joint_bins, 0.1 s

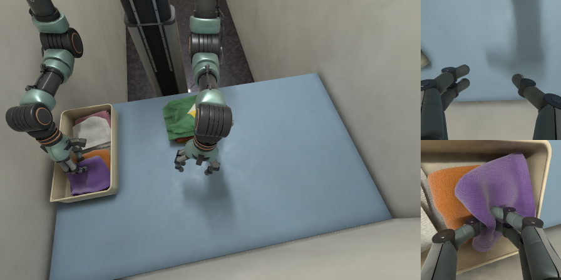R joints 1 6 100 9 -84 -5, 495 -255 81, 30 5 -95, 95 10 31, 1, tips 0 -12 144, 12 7 145, -12 6 146. L joints 20 -5 90 9 -100 -102, 558 149 157, 17 -24 -95, 28 94 -19, 63, tips 0 41 145, 12 -39 147, -12 -40 147. Torso joints 800. Base. Camera 728 183 760, -40 3 -92, 9 100 0

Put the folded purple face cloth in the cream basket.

127 128 128 129 129 128 0 128 128 128 128 128 128 128 128 128 128 128 128 128 128 128 128 128 128 128 128 128 128 128 128 128 128 128 128 128
